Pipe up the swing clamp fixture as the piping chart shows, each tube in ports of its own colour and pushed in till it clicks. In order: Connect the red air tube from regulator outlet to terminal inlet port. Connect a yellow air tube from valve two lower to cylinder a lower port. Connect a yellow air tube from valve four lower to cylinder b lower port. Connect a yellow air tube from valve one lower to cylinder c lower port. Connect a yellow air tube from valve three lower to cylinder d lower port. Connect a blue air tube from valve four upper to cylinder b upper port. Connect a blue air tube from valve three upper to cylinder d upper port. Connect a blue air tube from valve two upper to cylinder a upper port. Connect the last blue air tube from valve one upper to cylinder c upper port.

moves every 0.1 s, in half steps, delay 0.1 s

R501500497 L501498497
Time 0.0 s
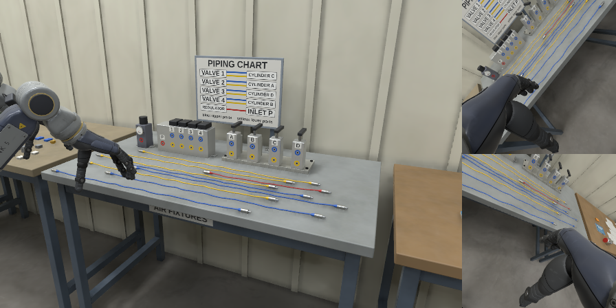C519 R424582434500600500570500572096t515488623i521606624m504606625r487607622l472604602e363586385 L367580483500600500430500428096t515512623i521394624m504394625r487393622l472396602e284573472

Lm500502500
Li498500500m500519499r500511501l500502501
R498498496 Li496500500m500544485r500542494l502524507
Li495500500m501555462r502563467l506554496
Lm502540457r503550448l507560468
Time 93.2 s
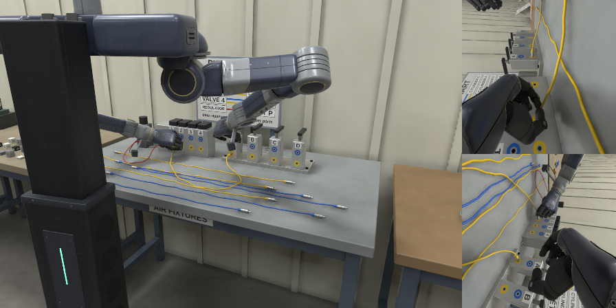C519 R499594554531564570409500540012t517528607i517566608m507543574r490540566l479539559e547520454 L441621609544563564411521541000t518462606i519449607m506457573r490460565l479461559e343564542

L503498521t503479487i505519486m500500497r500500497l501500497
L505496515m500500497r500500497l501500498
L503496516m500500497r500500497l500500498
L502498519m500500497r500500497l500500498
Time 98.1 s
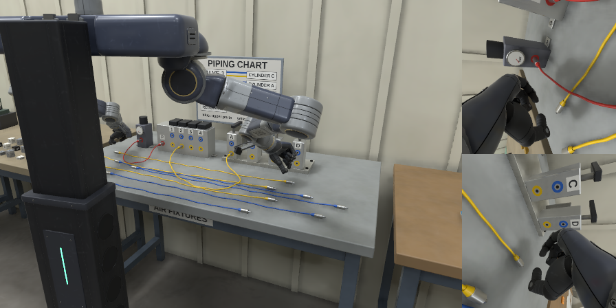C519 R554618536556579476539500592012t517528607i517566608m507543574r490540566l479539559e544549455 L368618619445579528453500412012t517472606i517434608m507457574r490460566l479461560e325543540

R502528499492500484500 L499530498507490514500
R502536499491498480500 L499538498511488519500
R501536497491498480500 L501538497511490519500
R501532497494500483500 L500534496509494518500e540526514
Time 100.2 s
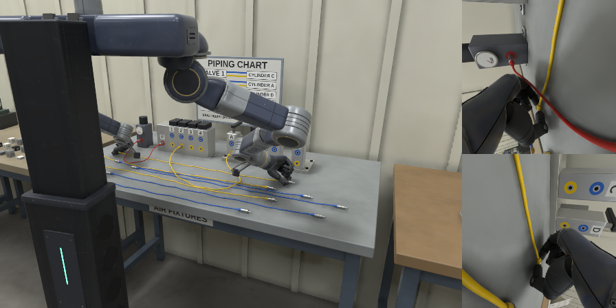C519 R556630536570564470539500592002t518534606i519558608m507543574r490540566l479539559e540558464 L368630619429564530461501408002t517466606i518442608m507457574r490460565l479461559e337553544

R499498498m500500497r500500497 L498498496t501491496m500500497r500500497
R497490499i501491496m500500497r500500497l501501498 L500490496m500500497r500500497l501499497
R493478499t501508497m500500497l501500498 L503476496t501492497i502508496m500500497
R491466500t500506498i500493497m500500497r500500497l500500498e507482506 L505464497t501495498i501506497m500500497r500500497l500500498
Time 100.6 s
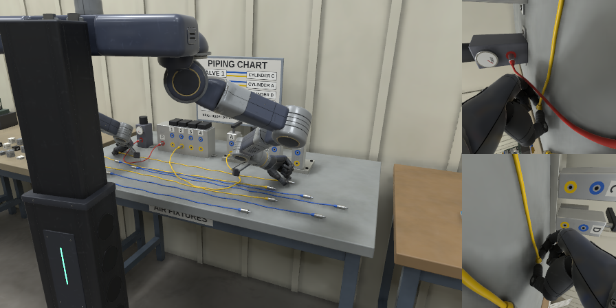C519 R555628536570565470539501592002t518534606i519558608m507543569r490540562l479540556e541557464 L368628618429564530461500408001t518466606i519442608m507456570r490460561l480461555e336552544

R492462502t500503498i501496498m500500497r500500497l500500498 L506464495t500496498i500505498m500500497r500500497l500500498
R492468502m500500497l500500498 L506470495m500500497l500500498
R496482500m500500497r500501498l500501498 L503482496m500500497r500499498l500499498
R497494499m500501498 L501492497m500499498
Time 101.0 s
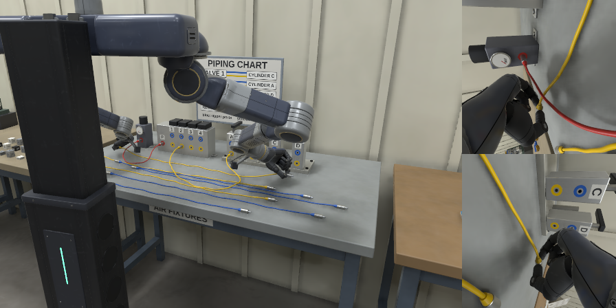C519 R554622536570565470539501592002t518534606i519558608m507544565r490540559l479540553e542554464 L370622618430564530461500408002t517466606i518442608m507456566r491460558l479460553e334549545

hold
Rt500503499r499501499l500501499 Lm500499499r499499499l500499499
R499498498
hold
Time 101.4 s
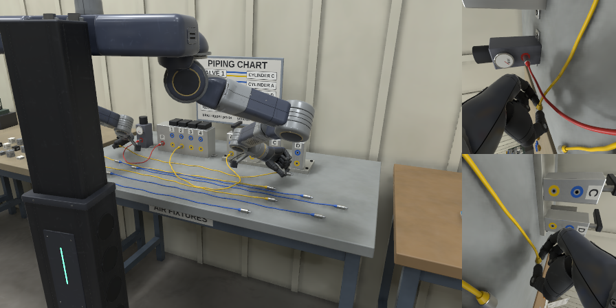C519 R554621536570565470539501592002t518534606i519558608m507544564r490541557l478541552e542554464 L370621618429564530461500408002t517466606i518442608m507455564r490459557l479459552e334549545

R501498493r500502500 L501498493
R504498480 L502498481
R508496461 L507496463e495498498
R514494440 L510494442e491498495
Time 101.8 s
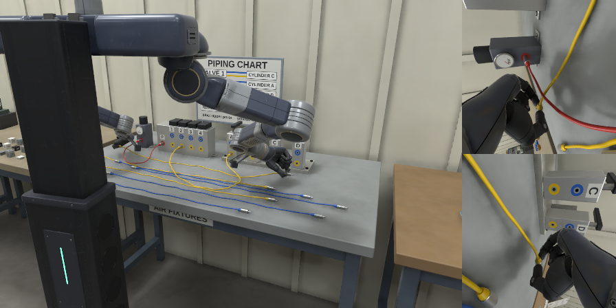C519 R554621534570565470539501592002t517534606i519558608m507544564r490543557l478541551e543553460 L370621615429564530461500408002t517466606i518442608m507455564r490459557l478459551e333549544

R518492423 L515492424e489504492
R521490408 L517492410t501495498i501505497r500498500e490510489
R521490406 L519490405t501494498i501506497r500498499e493512490
R521488410500498500500 L521488410500500500500t501493497i501507496m500500499e497512493
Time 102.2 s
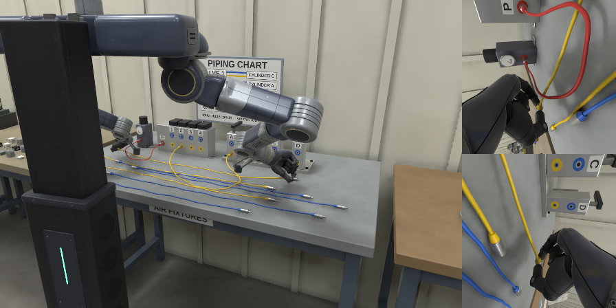C519 R558620516570565470539500592002t517534606i519558608m507544564r490543557l478541551e543546443 L374619598430564530461501408002t517466606i518442608m507455564r490458557l478459551e330550542

R513484430500492500500 L525486426500506500500t501492496i502508495e501508497
R504478456500486500500 L530482446497514499500t501491496i502509495l500499500e501496502
R494474487500480500500 L536474469496520497500t501490495
R485468516500474500500 L544468490498526496500t501492496i501508495
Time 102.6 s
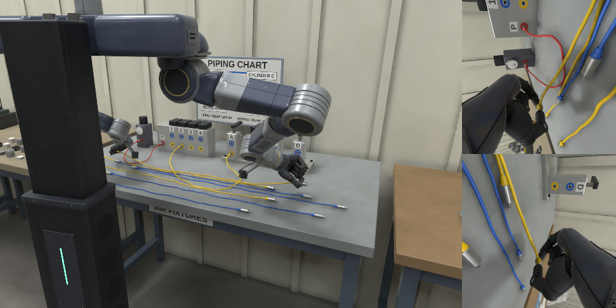C519 R561616504572565476531500595002t517534606i519558608m507544564r490543557l478541551e542536431 L380616584433565535454500411002t518466606i519442608m507455563r490457556l478458551e330550542

R476464534500470500500e507454506 L547464502497532495500t501495498i501506497
R471460542500468500500e509452509 L550462507497534495500t501496498i501505497
R467462542500466500500e506460513 L554464505497534495500t500495498
R460466541500466500500e505460511 L557466499499536494500t500496498
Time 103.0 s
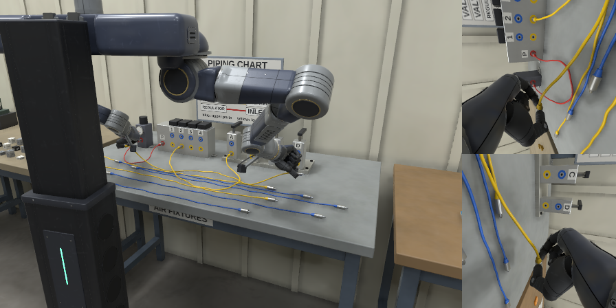C519 R556608512576565493508501600002t517534606i519558608m507544564r490543557l478541551e543526432 L392608585445568549434501425002t518466606i519442608m507455563r490457556l478458551e329542544

R453468540502466499500e504468513 L560468491499536494500m500500501
R446472539502466499500e504476513 L564472485500536496500t501495497
R441474539500466500500e505476520 L567474483500536496500t500496498
R439476540501466502500e505478520 L569476483500534496500
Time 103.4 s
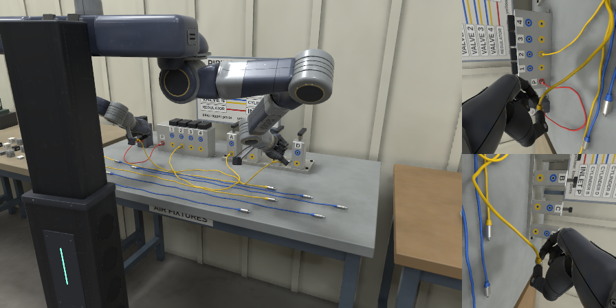C519 R545602522575564513482500598002t517534606i519558608m507544564r490543557l478541551e544520436 L406602584463570561416503445002t518466606i519442608m507455564r490457556l478458551e331537546

R440482542501466502500e506484526 L570482484502534495500l500501500
R446490546500464500500e507490532 L571492491502536495500
R452504554502464499500e509506538 L572506501501536493500t501495498
R460516561502466499500t501504498i501495498r500500499 L572516512503534492500t501494497i501506497l501500500
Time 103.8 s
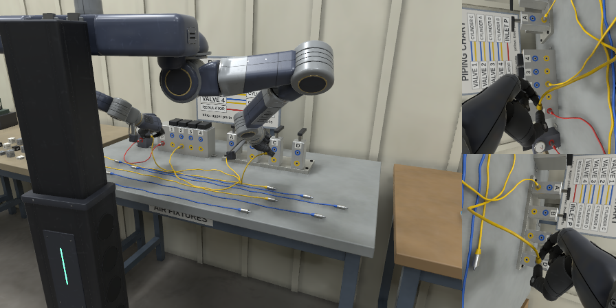C519 R533599533569565533457500590002t517534606i519558608m507544564r490543557l478541551e545518442 L423599581483570569405506469002t518466606i519442608m507455564r490457556l478459551e335535549

R463524566501466502500i501496498 L573524518504534494500t501493497i501507497m500500499
R465530570501466502500 L574530520504536494500t501492497i501508496
R467532566500466500500t500505498i500494497m500501499 L570532522503536492500t501491496e530528508
R470532563500466500500t500506497 L566534522503536492500t501490495i501509494e527532505
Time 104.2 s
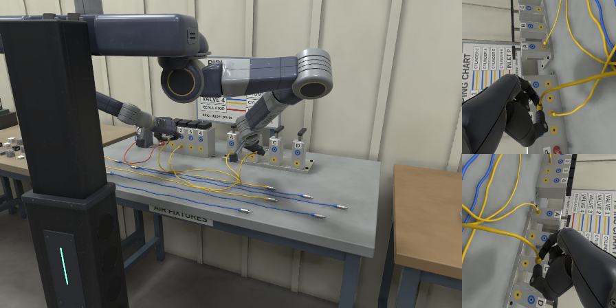C519 R524605549558565549435500576002t518534606i519558608m507544564r490543556l478541551e547525453 L441605586504569572401511495002t518466606i519443608m507455563r490457556l478459551e342539551

R475532559501464502500t500507497i501493496 L560536523505536491500
R478534552503464501500t501508496i502492495 L550538521505534491500
R484534545502466499500t501509496i502491495 L541536520505534491500i502509495
R488534541500468500500 L536536520505532491500
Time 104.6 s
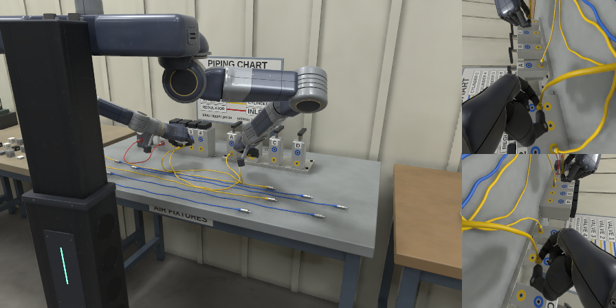C519 R519613562543565563417500556003t518534606i519558608m507545563r490543556l478541551e547538457 L455613591527566570404516522002t518466606i518443608m507455563r490457556l478459551e346551549

R495532540500474500500t501510496i501490495 L530536526503528492500
R501528539500480500500 L525532528502522495500
R504520536501486502500t501508496i502492495 L520522528500514496500
R506512531501492502500t500505497i501494497l500501499 L517512525501506497500t501492496i501508496
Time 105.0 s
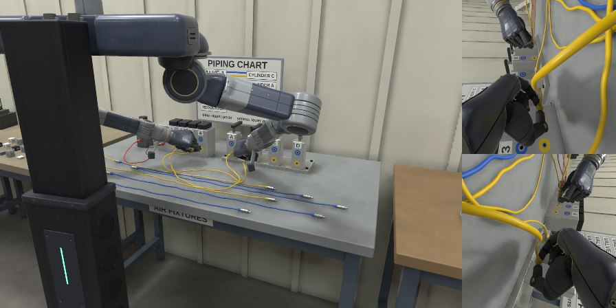C519 R518620572531565570409500540002t518534607i518557608m507545563r490543556l478541551e543551460 L462620596543563565411520540002t518466606i519443608m507455563r490457556l478459551e352564546

R506504522t500504498i501495498 L509506520t501495497i501505497
R504500513l501500500 L504500513t500496498
R501498506i501495497 L501498506
Li500504498m500500501
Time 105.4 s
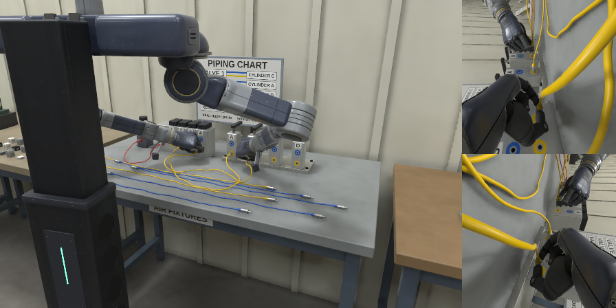C519 R520621576529565570408499538003t517534607i518557608m507545563r490543556l478542551e542553463 L465621601544563564411521541002t518466606i519443608m507455563r490457556l478459551e356565546

hold
L499498498500502500500
R499498498
hold
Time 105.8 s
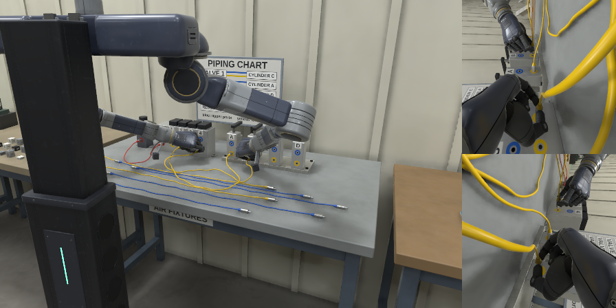C519 R520621577529565571408499538003t517534607i518557608m507545563r490543556l479542551e542553463 L465621601545563564412521542002t518466606i518442608m507455564r490457556l478459551e356565546

R497498499501500497500 L497498499
R497496499501498497500 L496498502
R499496503 L498498505
R501498506 L501496506
